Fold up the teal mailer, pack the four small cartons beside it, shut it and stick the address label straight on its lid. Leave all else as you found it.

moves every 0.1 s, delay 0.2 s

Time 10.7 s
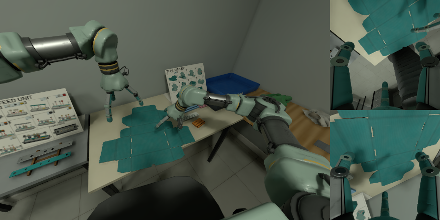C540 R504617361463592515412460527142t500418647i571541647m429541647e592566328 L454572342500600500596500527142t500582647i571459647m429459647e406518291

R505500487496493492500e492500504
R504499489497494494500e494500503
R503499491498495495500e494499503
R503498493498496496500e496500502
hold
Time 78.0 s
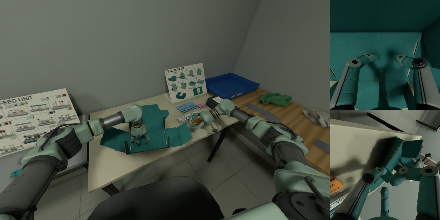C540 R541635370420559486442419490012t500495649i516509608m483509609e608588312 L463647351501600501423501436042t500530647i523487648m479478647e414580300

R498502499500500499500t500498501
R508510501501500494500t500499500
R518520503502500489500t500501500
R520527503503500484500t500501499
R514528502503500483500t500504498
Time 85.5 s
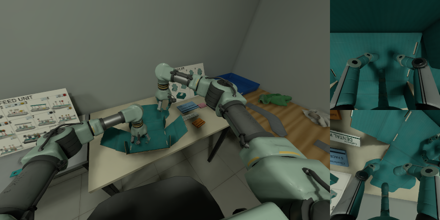C540 R497610387499600507401500483079t500454656i542524645m458524645e552555339 L464647351501600501423501436042t500530647i523487648m479478647e415579300

hold
hold
Rt500504499i497498499m502498499
Rt500513503i488493504m512493504
Rt500522505i479488505m520488505
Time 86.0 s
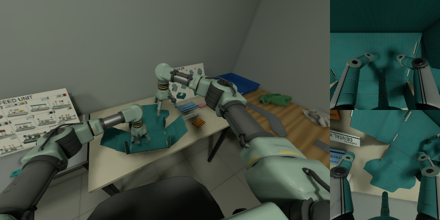C540 R497610387499600507401500483142t500418647i571541647m429541647e552555339 L464647351501600501423501436042t500530647i523487648m479478647e415579300

Rt500522504i479487504m521488504
Rt500516502i484490502m516491502
Rt500510500i489493500m511493500
Rt500509499i491495499m509495499
Rt500508498i493496498m508496498
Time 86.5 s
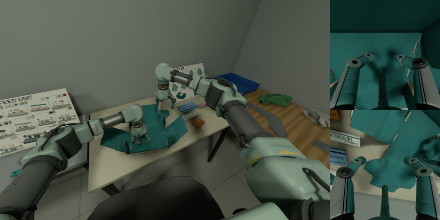C540 R497610387499600507401500483092t500445651i546526651m453527651e552555339 L464647351501600501423501436042t500530647i523487648m479478647e415579300

Rt500511497i494497498m507496498
Rt500510496i494497497m506496497
Ri494497497m506496497
hold
hold
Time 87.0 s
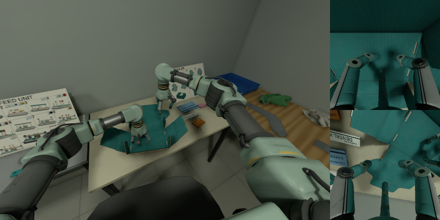C540 R497610387499600507401500483065t500460648i535520648m464520648e552555339 L464647351501600501423501436042t500530647i523487648m479478647e415579300

R499516499t500504500i495497500m505498500
R500532499t500505500i495497500m505497500
R500546499500499500500t500505500i495497500m505497500
R500550499t500505500i495497500m505497500
R499552499t500505500i495497500m505497500
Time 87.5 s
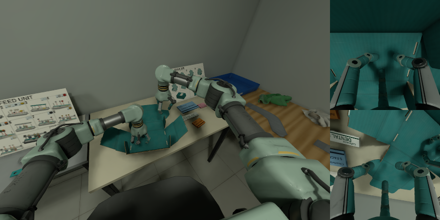C540 R497616387499600507401500483051t500466647i529517647m471517647e552559339 L464647351501600501423501436042t500529647i523487648m479478647e415579300

R499549499t500505500i495497500m505497500
R501536499t500505500i495497500m505497500
R502520500t500505500i495497500m505497500
Rt500505500i495497500m505497500
Rt500505500i495497500m505497500
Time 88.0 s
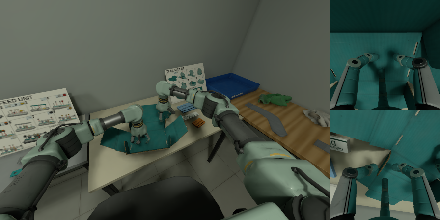C540 R498634387499600506402500482036t500473647i522513647m478513647e551570338 L464647351501600501423501436042t500530647i523487648m479478647e415579300

R501500499t500505500i495497500m505497500
Rt500505500i495497500m505497500
Rt500505500i495497499m505497499
Rt500505500i495497499m505497499
Rt500505500i495497500m505497500
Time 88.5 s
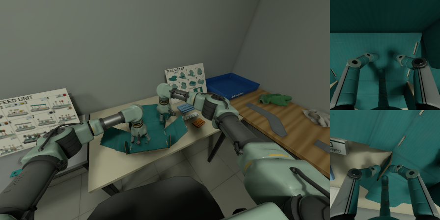C540 R498635387499600507402500482020t500481647i515509647m485509647e552570337 L464647351501600501423501436042t500530647i523487648m479478647e415579300

Rt500505500i496498500m504498500
Rt500505500i496498500m504498500
Rt500505500i495497500m505497500
Rt500501500
Rt500499500i495497500m500499500
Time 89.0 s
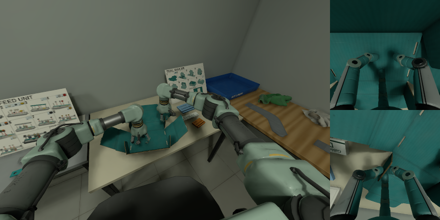C540 R498635387499600507402500482006t500488647i509506647m491505647e552570337 L464647351501600501423501436042t500530647i523487648m479478647e415579300

Rt500513493i485491490m515491490
Rt500526484i473484476m528484476
Rt500533476i465479461m536479462
hold
Rm535479463
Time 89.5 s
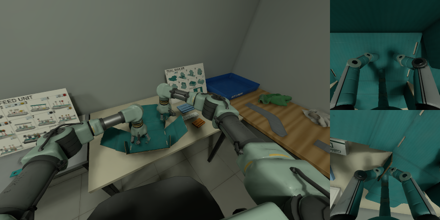C540 R498636387499600507402500482000t500490646i505504646m494504646e552570337 L464647351501600501423501436042t500530647i523487648m479478647e415579300

Rt500530478
hold
R501497497504500500500
R501496493511500501500e521497500
R502495489517500502500
R503494485521500503500
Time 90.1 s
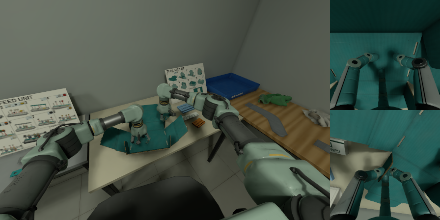C540 R498636387498600508402500482000t500491646i504504646m494504646e555570337 L464647351501600501423501436042t500529647i523487648m479477647e415579300

R503495483522500504500
R503496482523500504500
R503497482523500504500
R502498482523500504500
R502500481523500504500
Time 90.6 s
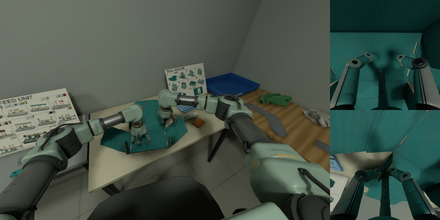C540 R499634383494593536402500482000t500491646i504504646m494504646e569571336 L464647351501600501423501436042t500530647i523488648m479477647e415579300

R501501481523500504500
R501503478518500503500i467479463
R501505475509500502500
R500508474498500501500
R499509476488500500500
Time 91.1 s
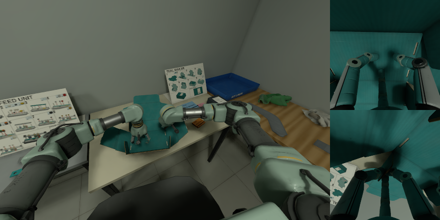C540 R500633377489578561402500482000t500491646i504504646m494504646e575576333 L464647351501600501423501436042t500530647i523488648m480477647e415579300

R497512479481500500500
R496514481477499500500m535479464
R495516482475499501500
R494518484474500501500
R493520486474500502500
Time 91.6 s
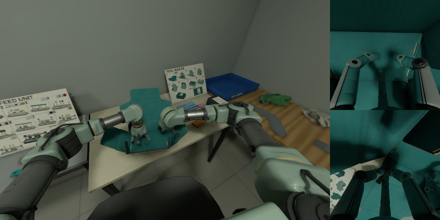C540 R500635370488586549402497482000t500492645i504504645m494504645e575574334 L464647351501600501423501436042t500529647i523488648m480477647e415580301

R493521490475500502500i467478464
R495519493480500502500t500528480
Lt500500499i507491500m493515499
R498509498493500501500 Lt500500499i506487499m495516498
R498506499496500500500 Li504485498m495516497
